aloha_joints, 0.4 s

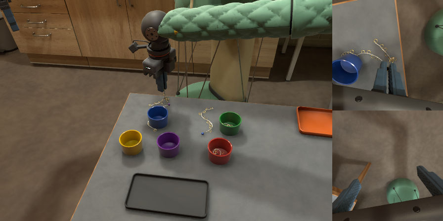R joints 101 16 -87 74 -82 98 -121, 886 50 254, 0 0 -100, 0 -100 0, 110. L joints -41 101 36 131 92 -80 -17, 544 434 69, 1 0 -100, -91 -42 0, 6. Torso joints 537. Camera 861 1087 634, -33 -66 -68, -87 50 -7
[-0.712, 1.760, 0.636, 2.289, 1.611, -1.405, -0.300, 0.05, 1.762, 0.283, -1.517, 1.296, -1.426, 1.717, -2.114, 1.00, 0.537]

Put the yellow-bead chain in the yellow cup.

[-0.595, 1.778, 0.732, 2.239, 1.774, -1.563, -0.115, 0.00, 1.763, 0.281, -1.517, 1.293, -1.426, 1.718, -2.115, 1.00, 0.536]
